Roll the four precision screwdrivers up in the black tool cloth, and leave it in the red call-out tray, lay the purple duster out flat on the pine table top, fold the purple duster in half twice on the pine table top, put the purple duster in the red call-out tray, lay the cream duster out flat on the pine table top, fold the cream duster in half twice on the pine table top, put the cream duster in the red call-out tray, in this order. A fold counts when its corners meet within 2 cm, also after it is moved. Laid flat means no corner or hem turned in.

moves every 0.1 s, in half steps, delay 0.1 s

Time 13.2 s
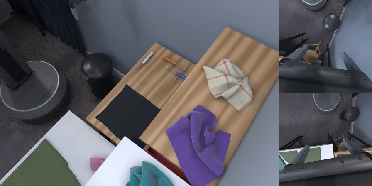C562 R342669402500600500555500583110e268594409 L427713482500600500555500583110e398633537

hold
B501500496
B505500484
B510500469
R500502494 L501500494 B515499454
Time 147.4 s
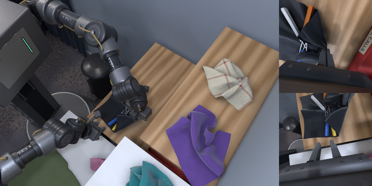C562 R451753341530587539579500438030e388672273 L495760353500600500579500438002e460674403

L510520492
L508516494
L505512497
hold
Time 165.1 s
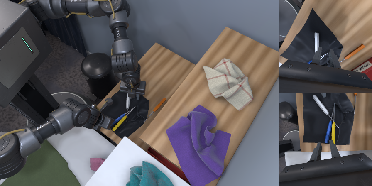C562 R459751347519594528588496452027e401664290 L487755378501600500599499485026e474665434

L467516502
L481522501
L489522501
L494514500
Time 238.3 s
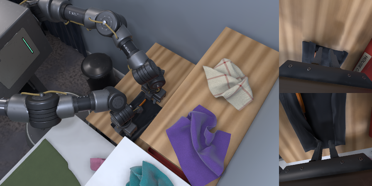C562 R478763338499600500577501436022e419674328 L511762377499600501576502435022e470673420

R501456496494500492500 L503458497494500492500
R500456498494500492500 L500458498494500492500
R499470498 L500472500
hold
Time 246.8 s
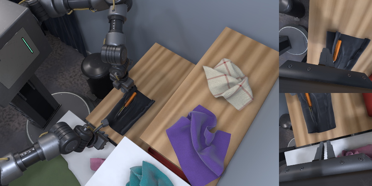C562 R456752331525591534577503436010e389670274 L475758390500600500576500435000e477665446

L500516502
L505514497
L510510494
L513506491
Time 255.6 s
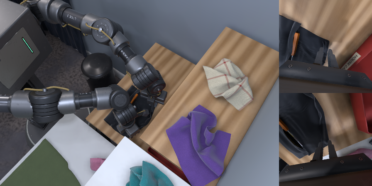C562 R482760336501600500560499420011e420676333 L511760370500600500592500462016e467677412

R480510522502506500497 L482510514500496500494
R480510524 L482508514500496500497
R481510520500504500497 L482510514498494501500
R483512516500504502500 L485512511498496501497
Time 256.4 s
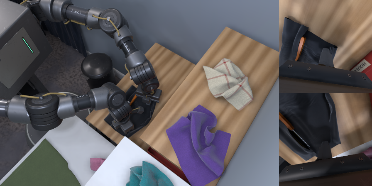C562 R477764342500600500556500417000e419676327 L506764374500600500594500465000e472677422

R506508493500498500500 L507508496
R508504492 L512506495500502500500
R509500488500496500500 L514502493500504500500
R512500486 L515500491
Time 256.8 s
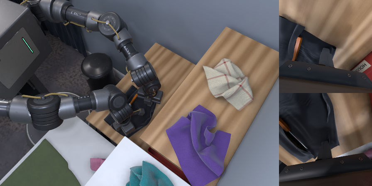C562 R478766340500600500557500418000e419678329 L508766373500600500593500464000e470679419

R512500485500496500500 L515500491500504500500
R512500486 L515500491
R510500486500496500500 L515500491500502500500
R510500486 L517500492500502500500
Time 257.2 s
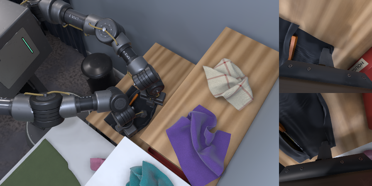C562 R481766337500600500559500419000e420679332 L511766371500600500593500462000e467681413

R512500485500496500500 L517500492500504500500
R512500485 L517500492500504500500
R512500486500496500500 L517500492
R512500486 L515498491500504498500
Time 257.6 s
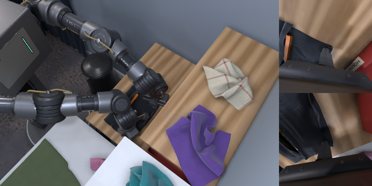C562 R483766334500600500561501420000e420682335 L515766370499600500592501460000e462685405

R514498485499496496500 L515498489497506495500
R517498484498494493500 L517500490495506495500
R517498482496492493500 L518500492496506493500
R517500482496494493500 L515500489496506493500
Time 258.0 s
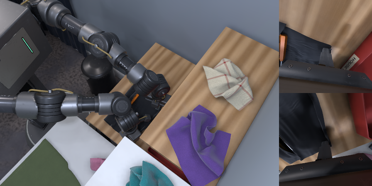C562 R486766331503600499564497423000e420683336 L518766368503600498590496456000e462687404

R515498483496494493500 L515496491496506493500e502502500
R514494487498494493512 L512492493495506495512
R508486494498494493500 L505486495497506497500
R502478499497494495524 L500480498499506498522
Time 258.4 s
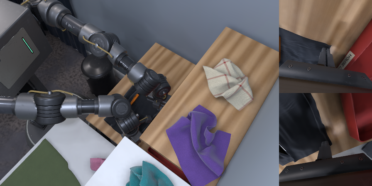C562 R489765328508600497567493426006e420682333 L520764366506600494588492453012e462686405

R497474503 L496476501
R496474507499496498500 L493474502500504500500
R499482504 L495480503
R500492502500498500500
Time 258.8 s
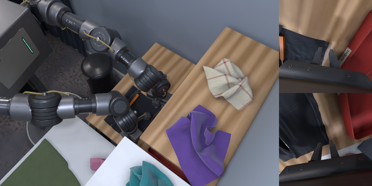C562 R488760329510599496569490428024e419676330 L520760367507600494586491450024e464681407

hold
hold
R498500500
hold
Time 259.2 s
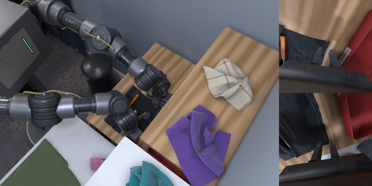C562 R488760329510599496569490428024e419676330 L520760367507600494586491450024e464681407

hold
R501504502500496502500 L496506499502506500500
R504510507498490501503 L494510500502510500503
R505514512498486501500 L491512502502514500500
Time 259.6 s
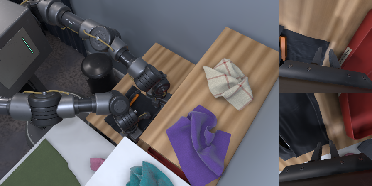C562 R488760329509600496570491429024e420677331 L519760366506600495585492448024e464681407

R505512512496486501503e503522528 L493512502502512500500
R503512511495488503500e504524534 L493512502504514501500
R504512509496488501500e502520525 L494512500504512501500
R503510505e499512512 L494510500502508500500
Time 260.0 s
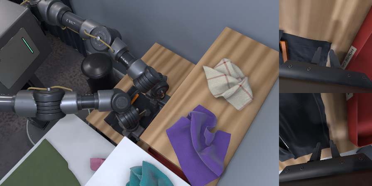C562 R490763332508599494577490438028e421681337 L518763367505600496579494439027e464682407

R501508502e499510506 L496510499
R500508500e501508502 L500508500
R500506500e498506501 L500508500
R500506498e500504500 L500506500
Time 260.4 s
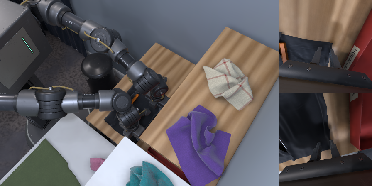C562 R490765332509599493578489438028e421683338 L517765367505600497578494438027e464684407

R500506500501500502500e499502504 L498506500
R495506505e498502501 L495504503
R490504508503500505500e502500500 L490504508501500502500
R487504509505500505500e500504500 L489504510503500505500
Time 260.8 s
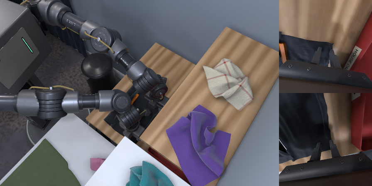C562 R489765333507600494578491438028e421683339 L516766367505600497578494438027e464684407

R487504509505500505500e498502500 L489504510503500505500
R487504509505500505500e500502500 L490504508503500503500
R487504509504500507500e500498502 L489504510503500503500
R487504509504500507500e499502504 L489504510
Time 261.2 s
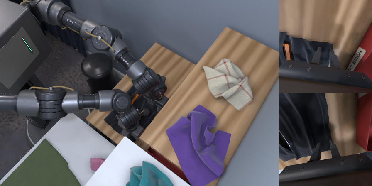C562 R486766335503600498579497438028e421683339 L514766369502600499579498438027e465683408

R489504510505500505500 L489504510501500504500
R492504508 L492504506501500502500
L497504503
hold
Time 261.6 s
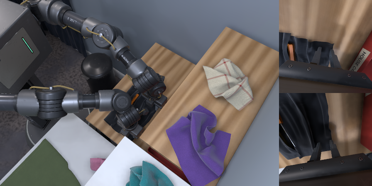C562 R485766336501600500579500438028e421683338 L513766370501600500579499438027e466682410

hold
hold
hold
hold
hold
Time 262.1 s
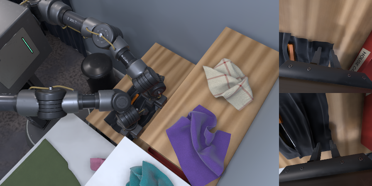C562 R485766336501600500579500438028e421683338 L513766370501600500579499438027e466682410

hold
hold
hold
hold
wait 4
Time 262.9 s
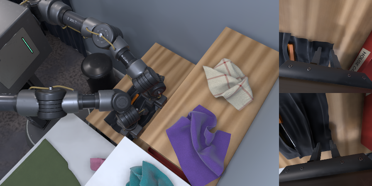C562 R485766336501600500579500438028e421683338 L513766370501600500579499438027e466682410

R500504500500500502495 L500504502500500500497
hold
hold
hold
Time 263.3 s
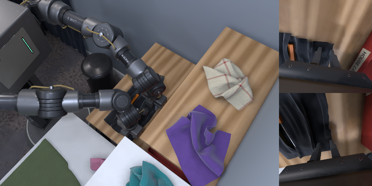C562 R485766336500600500579500438028e421684339 L512766370501600500578499438024e466682411

hold
hold
R500504500500500500497 L502504500500500500496
hold
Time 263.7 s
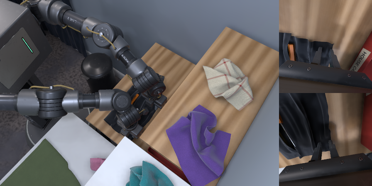C562 R485766336500600500579500438020e421684339 L512766370501600500579499438020e466682411

hold
hold
R500504500502500500496 L502504500500500500496
hold
